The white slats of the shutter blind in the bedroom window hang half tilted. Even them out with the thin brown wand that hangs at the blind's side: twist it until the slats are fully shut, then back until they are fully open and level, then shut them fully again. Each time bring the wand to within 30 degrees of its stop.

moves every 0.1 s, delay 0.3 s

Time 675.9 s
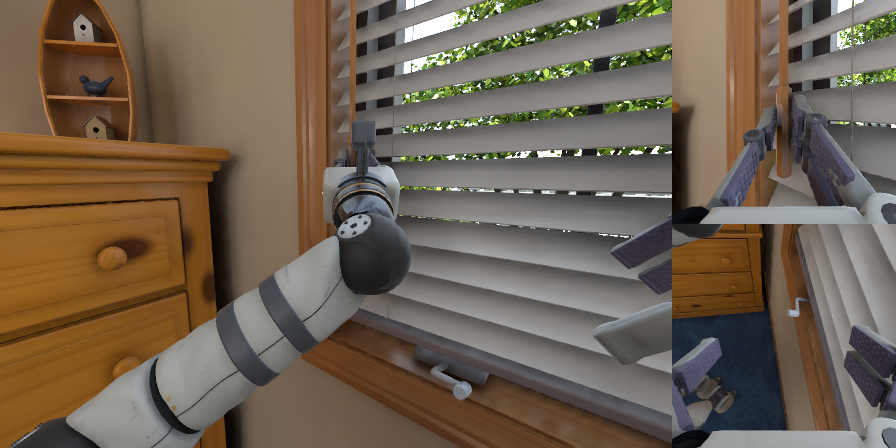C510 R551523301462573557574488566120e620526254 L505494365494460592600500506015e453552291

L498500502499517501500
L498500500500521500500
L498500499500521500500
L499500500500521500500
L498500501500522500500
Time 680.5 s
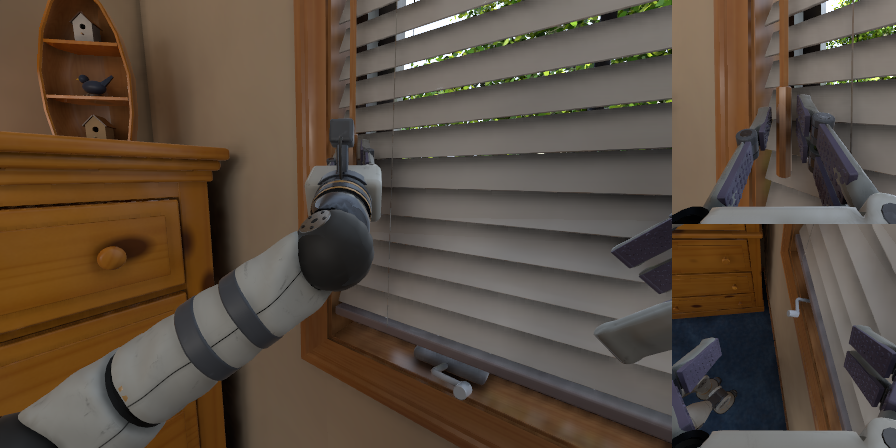C510 R551523301462573557574488566120e620526254 L504494365514461591599500485026e443552291

L498500500500519500486
L498499500500513501500
hold
L501500500500495500500
L502501500500486500500
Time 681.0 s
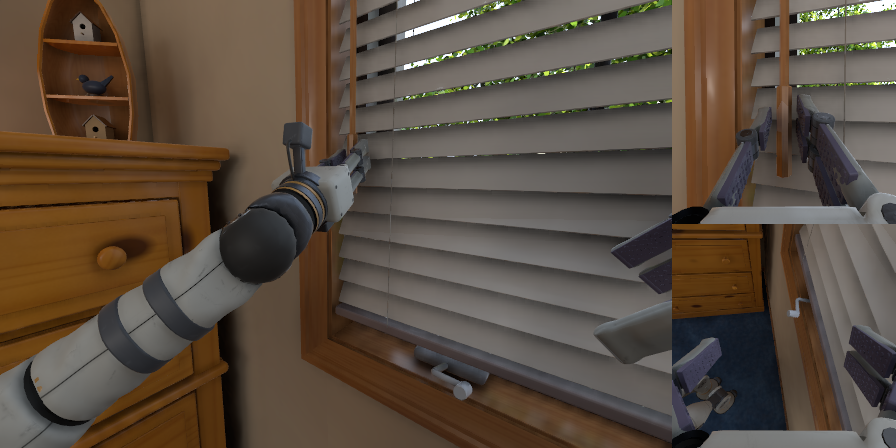C510 R551523301462573557574488566120e620526254 L504494365542461582589499454026e430553289

L502501500500481500500
L502501501500481500500
L501501501500481500495
L501501501499481500500
L501501501499482501500
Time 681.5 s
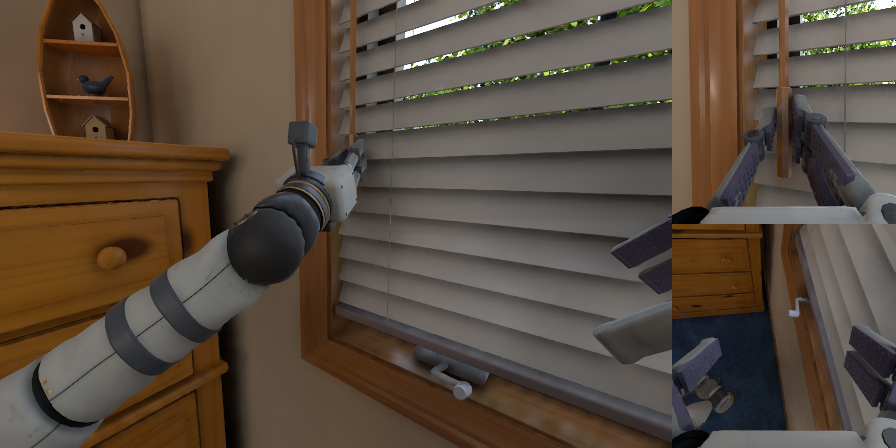C510 R551523301462573556574488566120e620526254 L504494365530461587595500468015e437553290

L501501501499482501500
L501501502499481500500
L501501501499482500500
L501501501499489500500
L500501501
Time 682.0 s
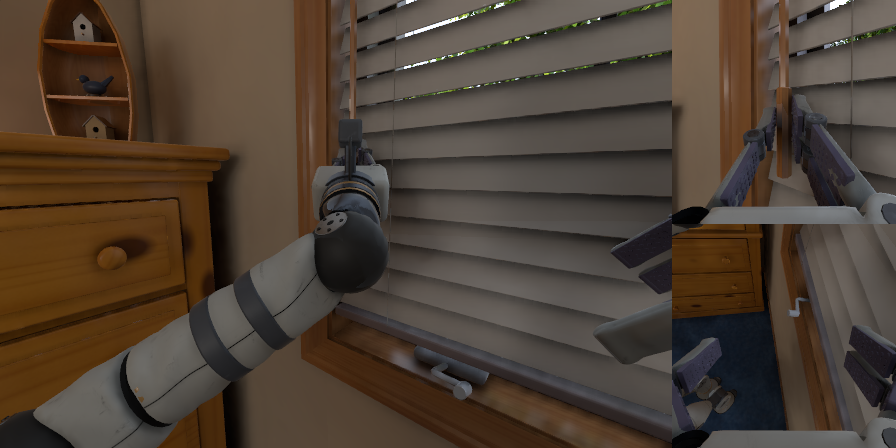C510 R551523301462573557574488566120e620526254 L505494365499461592600500501015e452549291

hold
hold
L500501501500500500514
hold
hold
hold
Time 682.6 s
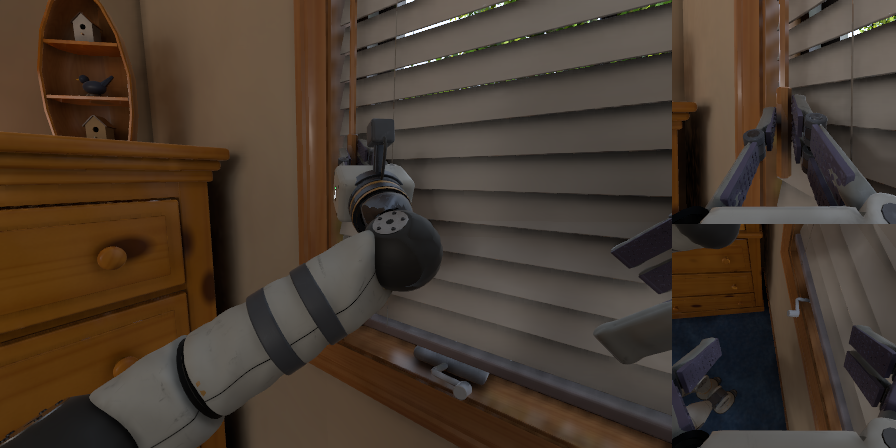C510 R551523301462573557574488566120e620526254 L505494365487461591599500514015e457547290

hold
hold
L500500498
L501502494
L502506487500500500510e499509500
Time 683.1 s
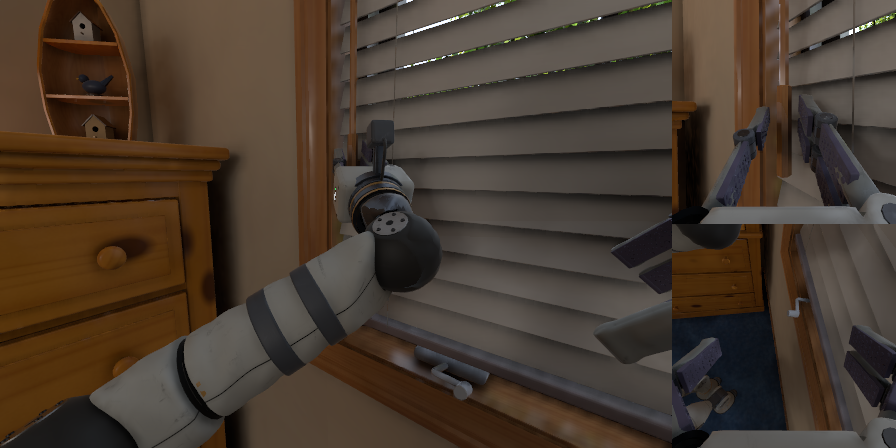C510 R551523301462573556574488566120e620526254 L505494365487461591599500514030e457547290

L503510477e498514500
L504513469500500500525
L505516462
L505518459500499500540
L505518459
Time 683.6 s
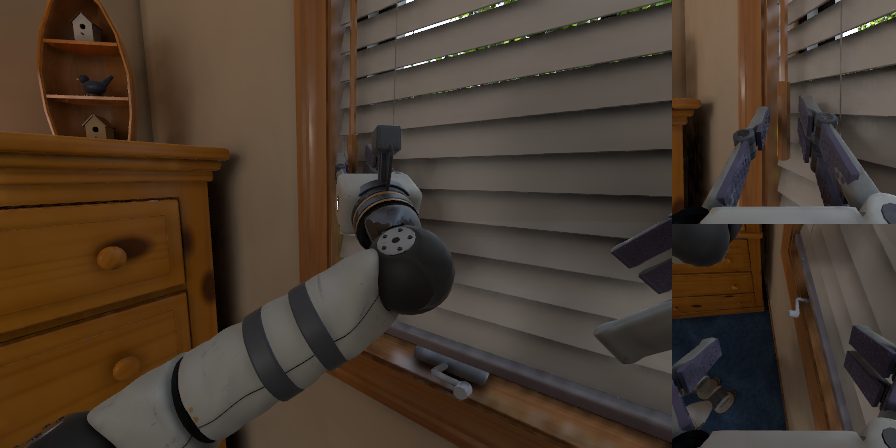C510 R551523301462573556574488566120e620526254 L506497358487461591599500514030e456551290

L505516463
L504513471
L504509480
L502504490
hold
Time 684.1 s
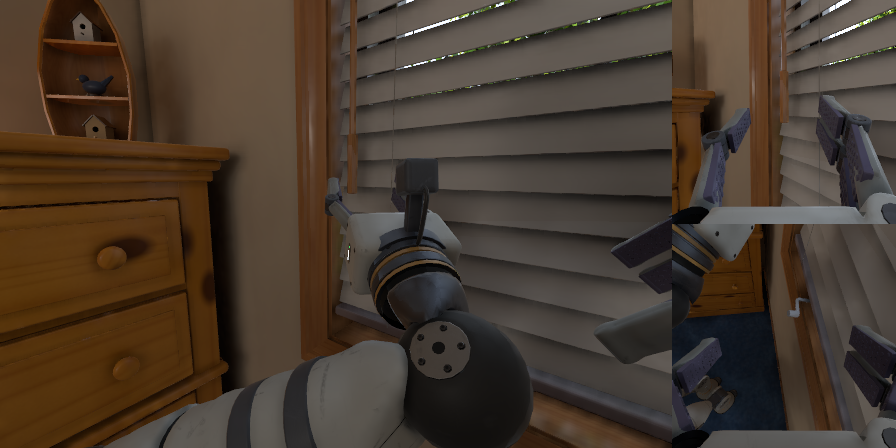C510 R551523301462573556574488566120e620526254 L509506338488461591599501514070e455558290

hold
hold
hold
hold
hold
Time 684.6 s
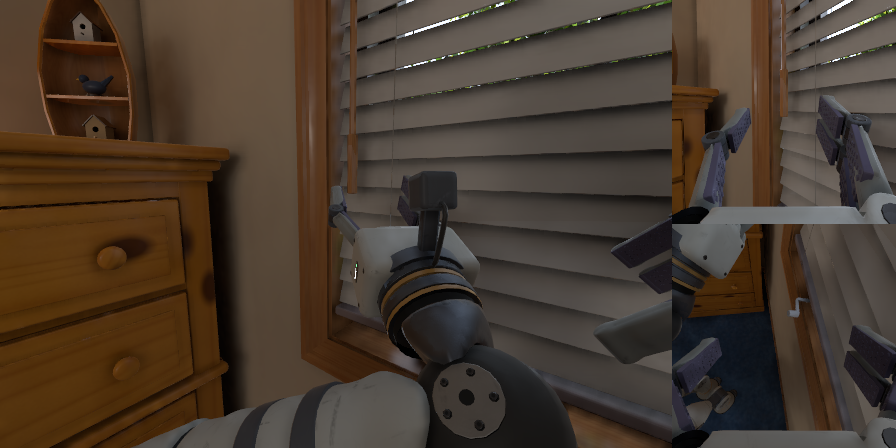C510 R551523301462573556574488566120e620526254 L509507334487461591599500514070e457559289

hold
hold
hold
hold
hold
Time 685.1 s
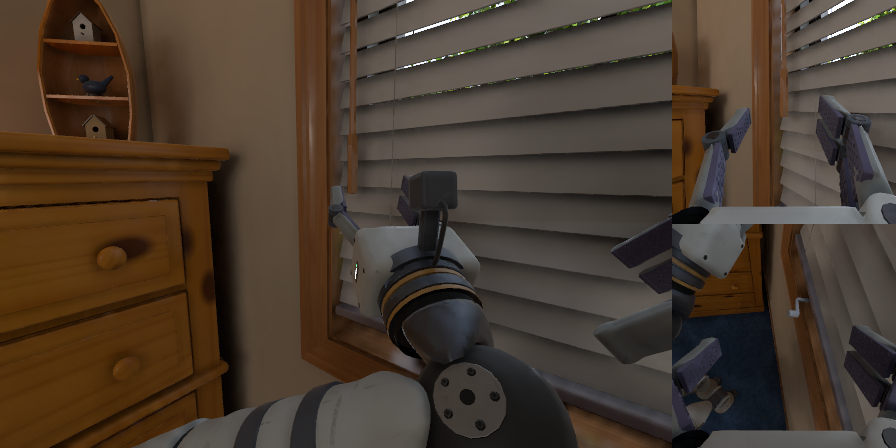C510 R551523301462573556574488566120e620526254 L509507334487461591599500514070e457559289

done
